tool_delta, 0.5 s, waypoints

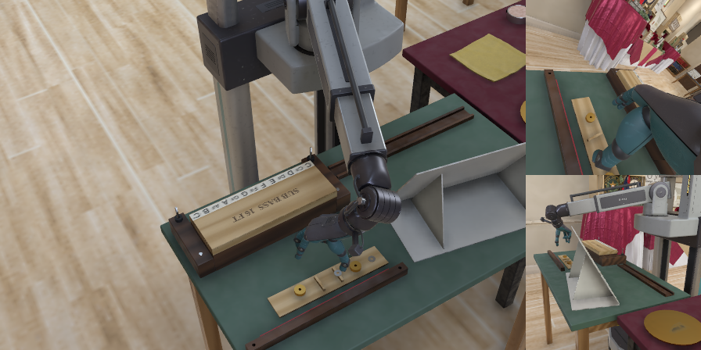R 48 1210 927, -3 100 -4, -91 -1 41, 88, tips 15 -4 122, 23 98 121, 7 100 123, -8 32 78, -18 32 70. Base. Camera 1334, -5 71 70, 100 7 0

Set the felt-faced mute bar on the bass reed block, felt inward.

R509500536499493569500t500499500i500499500m499499500r500499499l500500500 B500500500
